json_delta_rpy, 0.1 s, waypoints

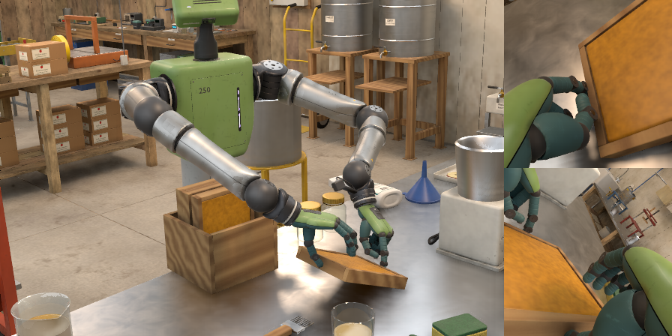R 732 -75 963, 28 21 -94, 37 88 30, 58, tips 16 11 124, 21 84 126, 4 84 126, -13 84 121, -27 87 109. L 644 103 871, -4 -31 -95, -97 -23 11, 0, tips 33 -78 94, 32 -107 122, 5 -40 64, -10 -38 59, -22 -37 55. Camera 1857 -992 1626, -81 51 -30, 54 84 -4

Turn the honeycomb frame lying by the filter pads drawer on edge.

{"right": {"position": {"x": -7.1, "y": 31.1, "z": 30.9}, "rotation": {"roll": -3.2, "pitch": -2.3, "yaw": 4.3}, "grip": 0.43, "thumb": {"thumb_x": 9.9, "thumb_y": 22.3, "thumb_z": -3.3}, "index": {"index_x": -0.1, "index_y": -0.4, "index_z": 0.0}, "middle": {"middle_x": 0.0, "middle_y": 0.2, "middle_z": 0.0}, "ring": {"ring_x": 0.0, "ring_y": 0.2, "ring_z": 0.0}, "little": {"little_x": 0.1, "little_y": 0.0, "little_z": 0.0}}, "left": {"position": {"x": -1.6, "y": 4.6, "z": -1.4}, "rotation": {"roll": -0.2, "pitch": -0.4, "yaw": -1.2}, "thumb": {"thumb_x": 0.1, "thumb_y": -0.1, "thumb_z": -0.1}, "index": {"index_x": 9.0, "index_y": 4.5, "index_z": 0.5}, "middle": {"middle_x": -0.1, "middle_y": 0.6, "middle_z": 1.4}, "ring": {"ring_x": -0.3, "ring_y": 0.1, "ring_z": -0.2}, "little": {"little_x": 0.0, "little_y": 0.5, "little_z": 0.5}}}
